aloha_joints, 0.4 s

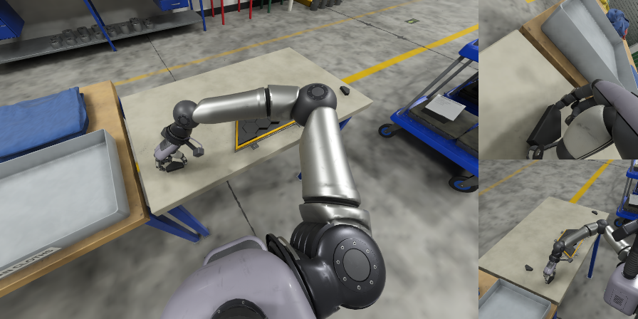R joints 104 30 74 102 -62 -45 -29, 437 83 18, 0 0 -100, 0 100 0, 38, tips 12 4 105, 12 74 105, 5 36 62, -8 33 55. Torso joints 676. Base. Head -21 58. Camera 116 -26 474, 50 -19 -85, -36 -93 0
[1.815, 0.516, 1.299, 1.772, -1.085, -0.792, -0.505, 0.47, 0.012, 0.004, 0.105, 0.012, 0.074, 0.105, 0.005, 0.036, 0.062, -0.008, 0.033, 0.055, 0.676, 0.000, 0.000, 0.000, -0.363, 1.011]

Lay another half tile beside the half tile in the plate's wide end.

[1.812, 0.514, 1.296, 1.771, -1.088, -0.787, -0.505, 0.23, 0.013, 0.018, 0.104, 0.013, 0.059, 0.104, 0.005, 0.036, 0.060, -0.008, 0.033, 0.052, 0.676, 0.000, 0.000, -0.001, -0.362, 1.009]
